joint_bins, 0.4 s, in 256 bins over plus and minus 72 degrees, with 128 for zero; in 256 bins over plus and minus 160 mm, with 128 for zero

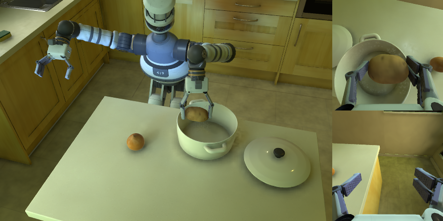R joints 155 58 78 92 -95 -66 -148, 569 -320 218, 83 6 -56, 7 -100 0, 120. L joints 145 34 81 59 -90 -90 -142, 592 307 165, 48 13 -87, 27 -96 0, 90. Torso joints 388. Camera 1428 448 945, -71 -22 -67, -28 96 -2

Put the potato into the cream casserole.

128 128 128 128 128 128 128 255 120 139 124 132 123 138 129 170 128
